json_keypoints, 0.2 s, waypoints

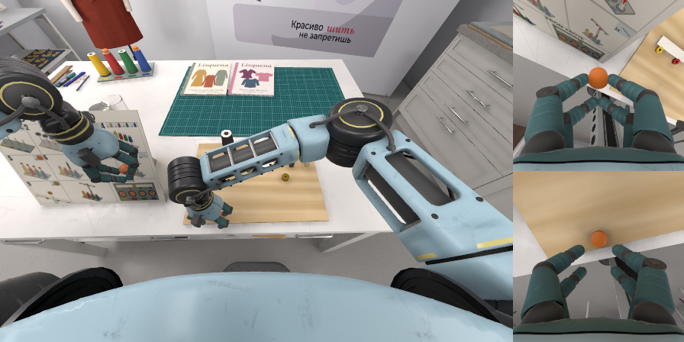R 277 127 63, 0 0 -100, -20 -98 0, 37, tips 18 -26 131, 19 26 131, -19 26 131, -19 -27 131. L 350 330 195, 0 -1 -100, 49 -87 1, 23, tips 18 19 131, 19 -20 131, -19 -7 127, -19 7 127. Base. Head 0 57. Camera 123 3 557, 54 0 -84, 0 -100 0
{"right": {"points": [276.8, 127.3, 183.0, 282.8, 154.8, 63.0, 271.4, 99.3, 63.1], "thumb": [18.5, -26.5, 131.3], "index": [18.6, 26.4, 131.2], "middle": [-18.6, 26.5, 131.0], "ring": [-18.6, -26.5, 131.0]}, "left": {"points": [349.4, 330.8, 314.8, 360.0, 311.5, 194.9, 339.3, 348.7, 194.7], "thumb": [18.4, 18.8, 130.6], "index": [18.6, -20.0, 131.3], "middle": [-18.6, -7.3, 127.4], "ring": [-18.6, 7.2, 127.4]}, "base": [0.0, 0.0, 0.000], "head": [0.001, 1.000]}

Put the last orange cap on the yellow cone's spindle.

{"right": {"points": [278.8, 126.4, 167.5, 285.0, 153.9, 47.5, 273.1, 98.2, 47.6], "thumb": [18.4, -27.0, 131.6], "index": [18.6, 25.7, 131.2], "middle": [-18.6, 26.6, 130.9], "ring": [-18.6, -26.6, 131.0]}, "left": {"points": [349.5, 330.9, 314.8, 356.4, 318.2, 194.9, 343.0, 342.2, 194.7], "thumb": [18.4, 10.7, 128.6], "index": [18.6, -5.7, 126.8], "middle": [-18.6, -6.1, 126.9], "ring": [-18.6, 5.5, 126.6]}}
